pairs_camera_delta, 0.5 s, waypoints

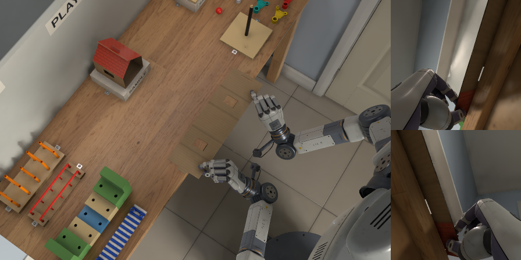R 191 -117 1692, -46 -87 18, -19 -10 -98, 0, tips 15 37 124, 16 57 126, 6 43 74, -10 40 66, -21 39 60. L 23 123 1603, -100 -3 6, 3 68 73, 0, tips 15 -37 125, 16 -57 125, 6 -43 74, -10 -40 66, -21 -39 60. Base. Camera 1551, 1 -34 -94

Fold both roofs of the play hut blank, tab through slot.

R: position x=+0 y=-1 z=-5 rotation rx=+2.0 ry=+2.1 rz=-0.7 thumb thumb_x=+1 thumb_y=+13 thumb_z=-4 index index_x=+2 index_y=-15 index_z=-5 middle middle_x=+0 middle_y=+0 middle_z=-2 ring ring_x=+0 ring_y=+0 ring_z=-2 little little_x=+0 little_y=+0 little_z=-2 | L: position x=+0 y=-1 z=-4 rotation rx=-2.1 ry=-2.2 rz=+0.8 thumb thumb_x=+1 thumb_y=-17 thumb_z=-6 index index_x=+2 index_y=+17 index_z=-6 middle middle_x=+0 middle_y=+0 middle_z=-2 ring ring_x=+0 ring_y=+0 ring_z=-2 little little_x=+0 little_y=+0 little_z=-2 | base forward=+0 left=+0 turn_left=+0.0
